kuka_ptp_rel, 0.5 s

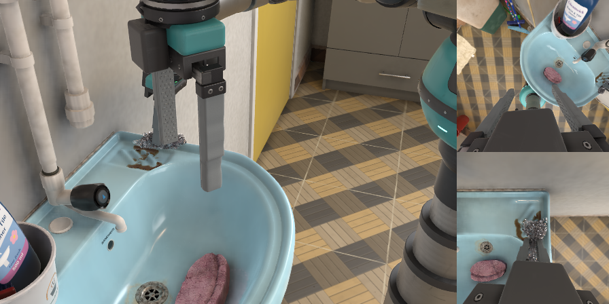R joints 9 77 -15 111 65 -87 80, 340 -411 878, 11 -15 -98, -83 -56 -1, 14. L joints 111 4 -95 61 -70 97 -123, 461 -38 1099, 0 0 -100, 0 -100 0, 80. Torso joints 241. Camera 628 317 1365, -42 -71 -56, -86 51 0

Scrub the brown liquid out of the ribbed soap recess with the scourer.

R: PTP_REL {A1 -2.82, A2 -0.78, A3 -0.64, A4 -2.63, A5 -1.29, A6 3.66, A7 -0.07}
R: GRIP(10.6)
L: PTP_REL {A1 -0.01, A2 -0.04, A3 -0.01, A4 -0.09, A5 -0.01, A6 0.01, A7 -0.04}
